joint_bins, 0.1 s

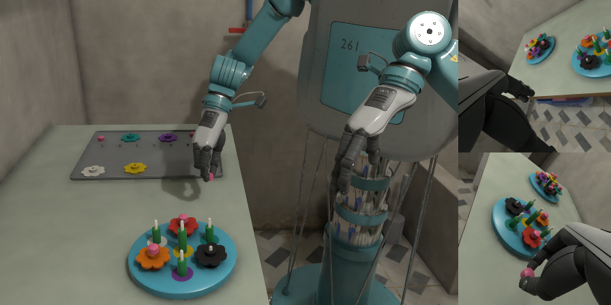R joints 15 34 -31 122 20 -75 26, 422 -177 871, 0 0 -100, 96 29 0, 5, tips 15 33 124, 16 60 125, 7 45 63. L joints 37 29 -47 139 17 -113 58, 388 132 991, 0 0 -100, -100 0 0, 96, tips 15 12 123, 21 -106 124, 4 -106 125. Torso joints 353. Base. Camera 931 357 1290, -65 -61 -44, -69 72 2

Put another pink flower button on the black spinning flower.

143 116 121 113 130 125 122 0 128 128 128 128 128 128 128 128 128 128 128 128 128 128 128 128 255 128 128 128 128 128 128 128 128 128 128 128 128 128
